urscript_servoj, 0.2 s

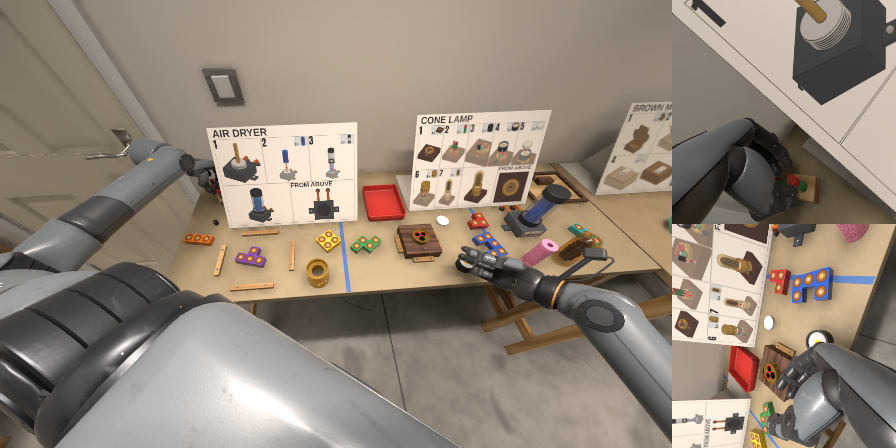R joints 6 62 -22 123 93 -40 98, 505 -113 129, 1 100 0, 57 -1 -82, 30, tips 17 24 124, 26 70 125, 6 70 125, -13 40 67. L joints -27 66 23 95 68 -51 3, 421 662 69, 0 0 -100, -97 -26 0, 21, tips 17 -29 123, 25 -67 124, 6 -67 124, -13 -40 66. Torso joints 700. Base. Head 28 52. Camera 116 36 588, 54 29 -79, 48 -88 0
servoj([0.0966, 1.0797, -0.3885, 2.1499, 1.6160, -0.7043, 1.7135]) # right
rq_move(176) # right
set_thumb([0.017, 0.024, 0.124]) # right
set_index([0.026, 0.070, 0.125]) # right
set_middle([0.006, 0.070, 0.125]) # right
set_ring([-0.013, 0.040, 0.067]) # right
servoj([-0.4650, 1.1519, 0.4004, 1.6511, 1.1817, -0.8860, 0.0567]) # left
rq_move(200) # left
set_thumb([0.017, -0.029, 0.123]) # left
set_index([0.025, -0.067, 0.124]) # left
set_middle([0.006, -0.067, 0.124]) # left
set_ring([-0.013, -0.040, 0.066]) # left
set_torso([0.700])
set_base([0.000, 0.000, 0.0000])
set_head([0.4960, 0.9047])

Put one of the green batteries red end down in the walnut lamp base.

servoj([0.0933, 1.0815, -0.3862, 2.1524, 1.6172, -0.7036, 1.7126]) # right
rq_move(177) # right
servoj([-0.4520, 1.1349, 0.3674, 1.6400, 1.1614, -0.8614, 0.0565]) # left
rq_move(190) # left
set_thumb([0.017, -0.026, 0.123]) # left
set_index([0.025, -0.068, 0.125]) # left
set_middle([0.006, -0.068, 0.125]) # left
set_base([0.000, 0.000, 0.0004])
